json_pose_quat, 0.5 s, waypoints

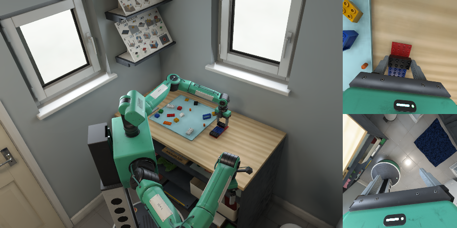R 447 -366 271, 0 0 -100, 0 -100 0, 110. L 688 347 54, -1 0 -100, 60 -80 -1, 62. Base. Camera 123 -1094 1374, 11 78 -62, 98 -20 -8
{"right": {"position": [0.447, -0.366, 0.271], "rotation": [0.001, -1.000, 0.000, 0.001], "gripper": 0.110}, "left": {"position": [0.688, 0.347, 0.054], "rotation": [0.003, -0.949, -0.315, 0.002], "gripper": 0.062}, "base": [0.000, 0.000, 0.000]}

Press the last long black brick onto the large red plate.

{"left": {"position": [0.688, 0.348, 0.038], "gripper": 0.049}}
